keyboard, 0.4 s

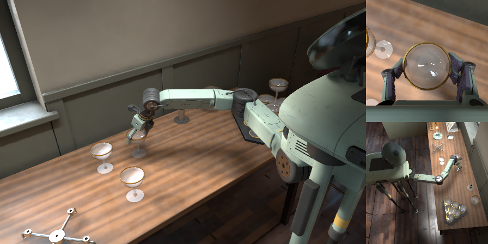R -220 802 1118, -36 89 26, 58 0 82, 91. Base. Camera 900, -1 55 84, 100 1 0

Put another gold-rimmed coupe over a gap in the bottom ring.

> x7
